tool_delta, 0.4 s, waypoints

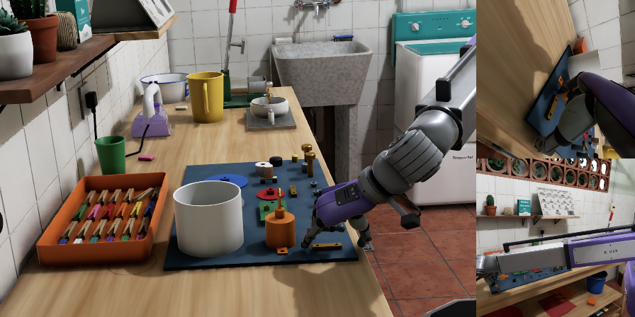R 142 491 965, -2 88 47, -100 -2 0, 54, tips 15 -3 122, 16 98 120, 6 36 87, -9 31 79, -18 32 70. Base. Camera 513, -2 32 95, 100 6 0

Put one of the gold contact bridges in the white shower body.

R503500506500500500501t500500500i500500500m500500500r500500500l500500500 B500500500
